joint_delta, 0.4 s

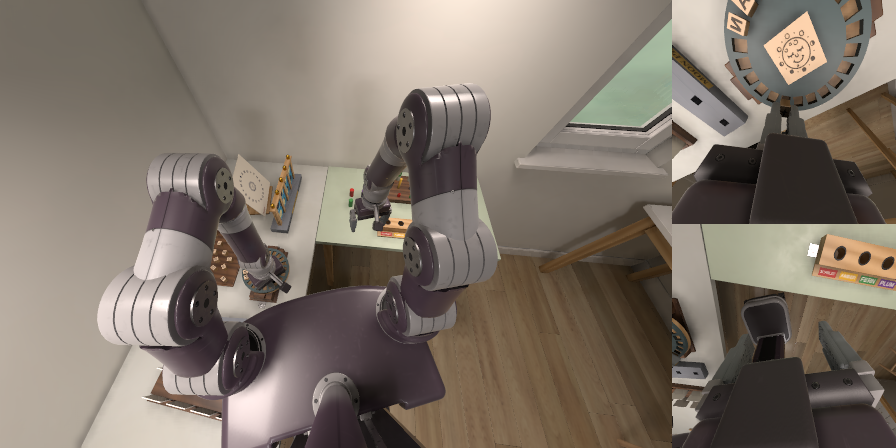R joints 4 13 26 119 0 23 -4, 357 -208 1008, 0 0 -100, 0 -100 0, 94. L joints -14 20 45 121 2 -6 40, 271 135 898, 0 0 -100, 46 -89 -1, 12. Torso joints 787. Base. Camera 7 -16 1648, 50 -12 -86, -23 -97 0

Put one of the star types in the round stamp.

L497522515479513482492488 B500500500
